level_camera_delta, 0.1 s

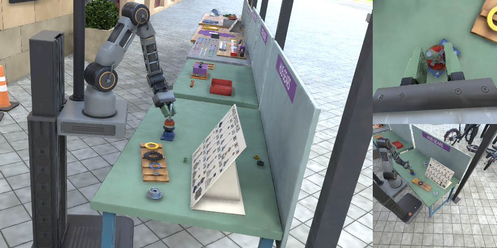R -7 644 1714, 47 69 -55, -75 -1 -66, 30. Base. Camera 1617, 4 37 93, 99 -11 0

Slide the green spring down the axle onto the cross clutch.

R488477514 B500500500
